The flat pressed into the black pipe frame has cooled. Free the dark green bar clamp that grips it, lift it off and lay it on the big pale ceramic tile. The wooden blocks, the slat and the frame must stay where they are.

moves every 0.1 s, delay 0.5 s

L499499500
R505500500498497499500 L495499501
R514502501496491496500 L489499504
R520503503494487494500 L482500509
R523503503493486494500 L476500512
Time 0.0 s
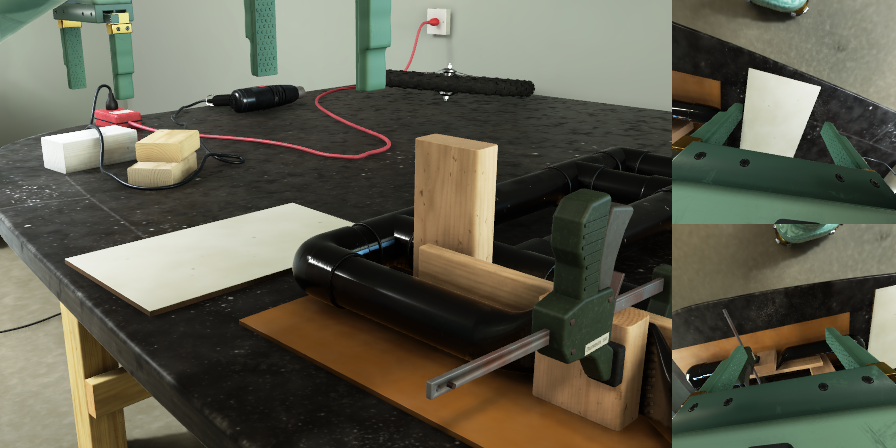C517 R496519403501600500432500574110e489482333 L428534494500600500432500574110e359494506

R523503503492486494500 L472499513
R522503502491486494500 L471499513
R522502501491486495500 L471499513
R522502501491486495500e500499515 L471499514
R521502501490486495500e498497514 L471499514
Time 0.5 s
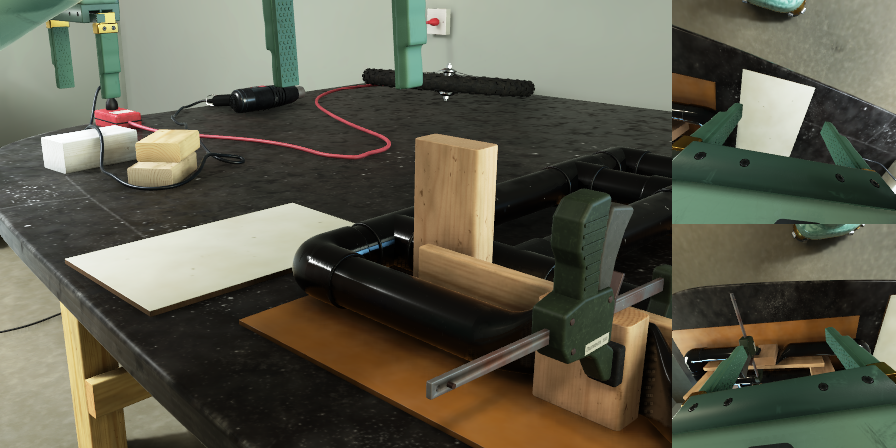C517 R504520404508599492421511561110e490482338 L421534498500600499432501574110e352495508

R520501500490486496500e498497514 L471500513
R519501500490487497500e499500513 L472500513
R519501499489487497500e499500514 L474499512
R518500498488487497500e498499513 L479499509
R517499498488488497500e499501513 L485499506
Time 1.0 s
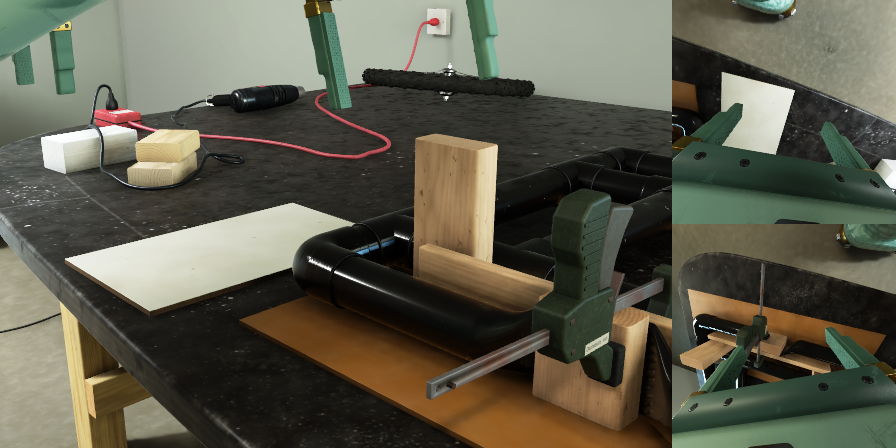C517 R516522405519596480411526537110e490483345 L407534505501600499433501574110e339496510

R516500497488488497500e499501511 L492500504
R516500497488488498500e498499511 L497500501
R515498497488489499500
R514498496487489499500
R513498496487489499500e499502508
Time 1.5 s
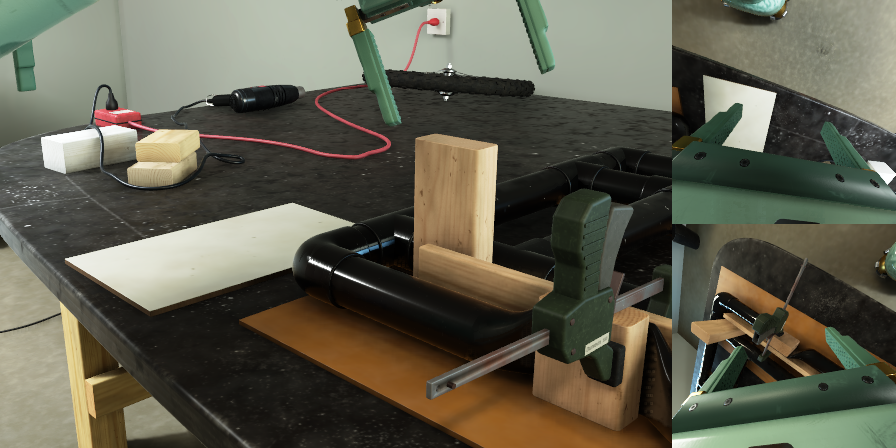C517 R527522404532588464407536504110e489482354 L393534512501600499433501574110e324500509

R513498496487489500500e499501509
R512497495486490500500
R511497495485490500500
R511497495486491500500e498500507
R510496495486492501500
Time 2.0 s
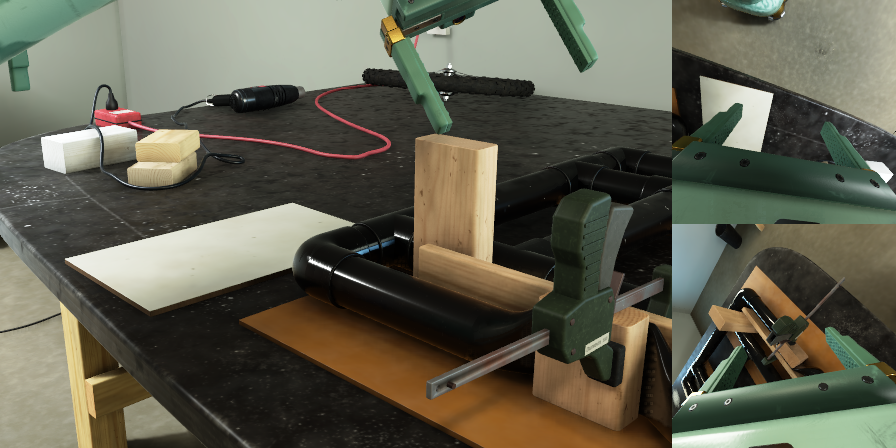C517 R536522402543577452410534474110e489483360 L392534512500600499432501574110e323500509

R509495495485492501500
R509495495484492501500
R509495495485492502500e499501506
R508495495485493502500
R507494496485493501500
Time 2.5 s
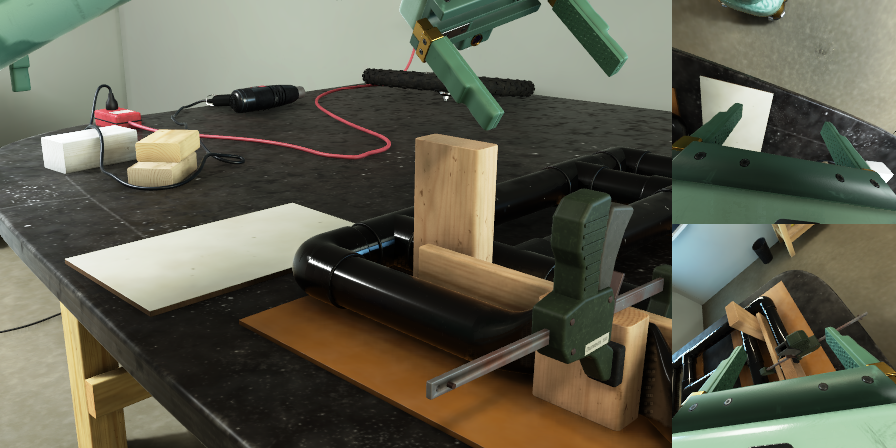C517 R542521400550564442415524453110e489484363 L392534512500600499432501574110e323500509

R506495496486494501500
R504497497491496501500
hold
hold
R500499499500500500500
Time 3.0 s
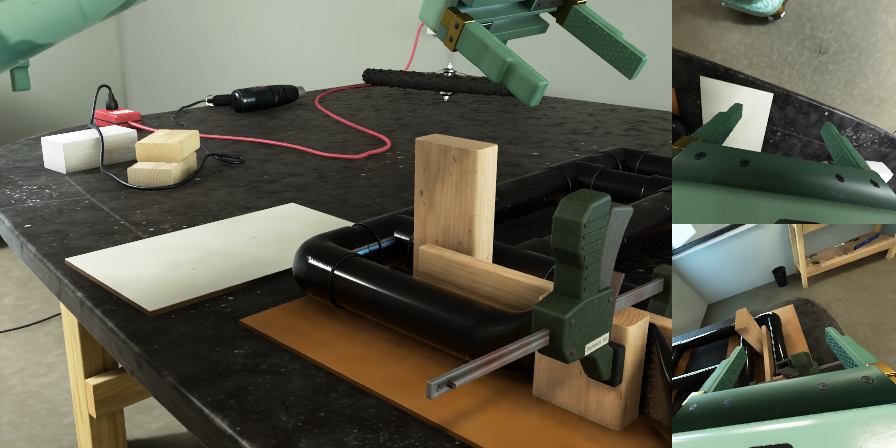C517 R547518398557547433423504436110e488486367 L392534512500600500432501574110e323500509

hold
hold
R499500500
L499498500
hold
hold
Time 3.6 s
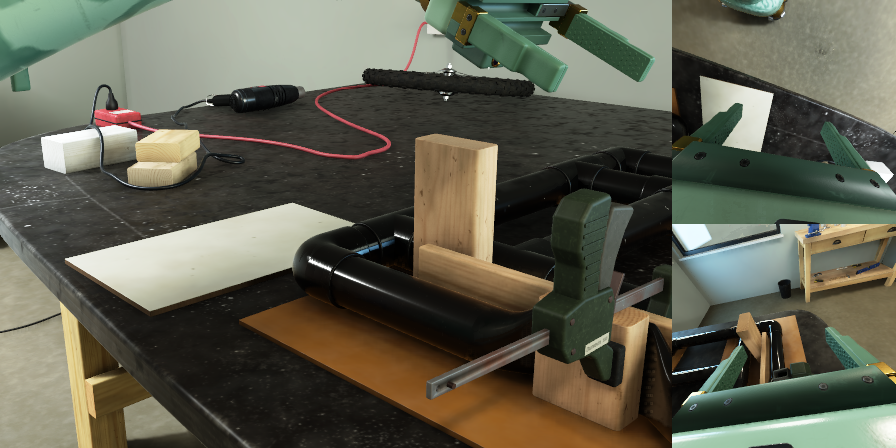C517 R548517397560541431426495433110e489487367 L392534512500600499432501574110e323500509

L500500499
R500503500 L500503499
R501511500e498500505 L500511500e501507502
R501520501499500501500e497502507 L501519501500500501500e501515503
R501526501e499508506 L501525502e501521505
R500525501e500509504 L500525501e499522505
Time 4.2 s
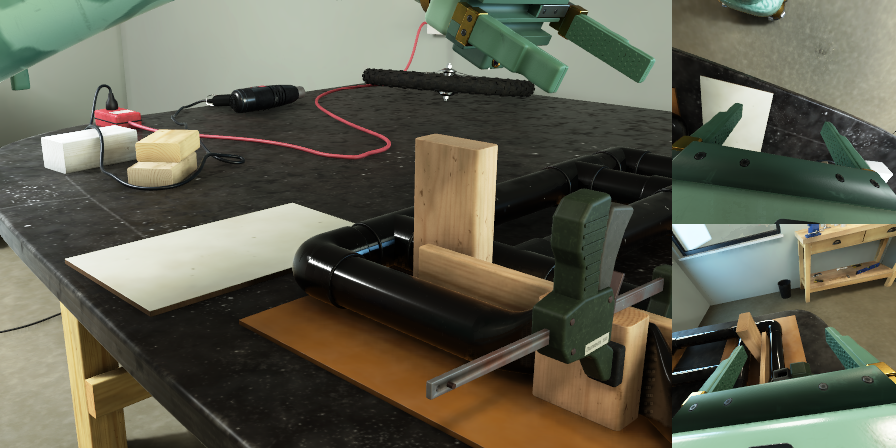C517 R548517397560541431426495433110e489487367 L392533512500600499432501574110e323500509

R498522498e500508504 L499523499e498522504
R498517498e499506503 L498518498e499521504
R498510498501501499500e497502502 L498511498e499517503
R498501498e495497502 L498502498500500499500e498507501
Re496496501
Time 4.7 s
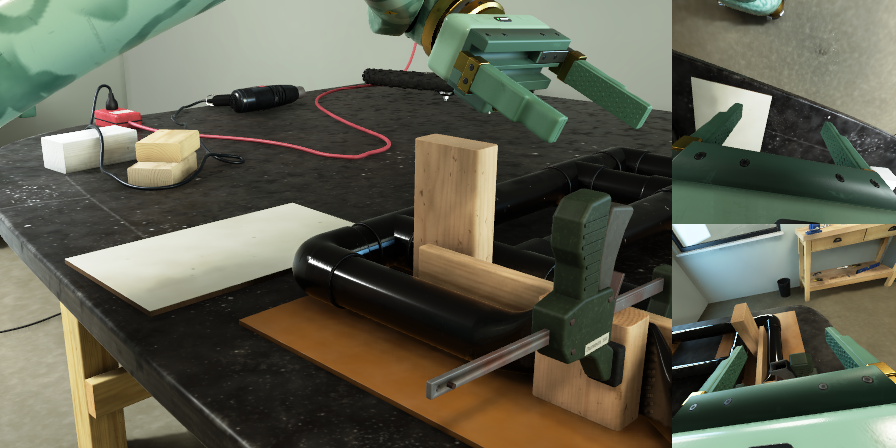C517 R549528398560540431426494433110e489489370 L393543513499600499433500574110e324506510

hold
hold
R500501500
R499503499
R500513496e509511494
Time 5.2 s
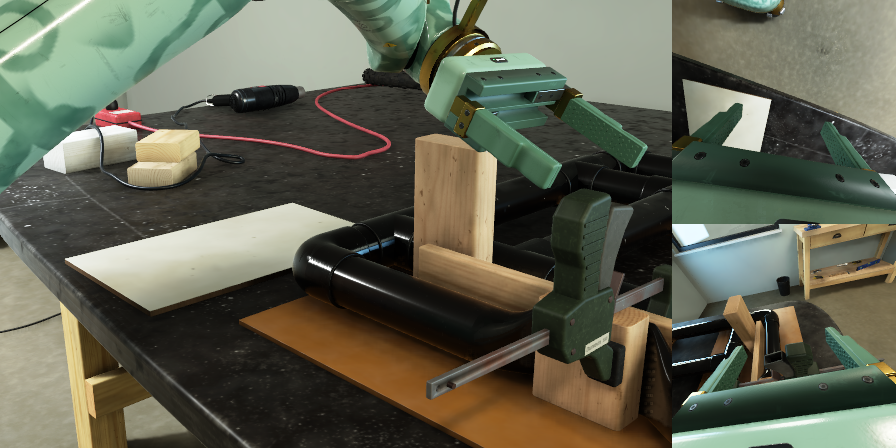C517 R548534397560540431426495433110e487491371 L392550512501600500433501574110e323515512

R502525493e516520489
R503534493e517524492
R501537495
R499537498e512523498 L499500500
R499533499e511523499
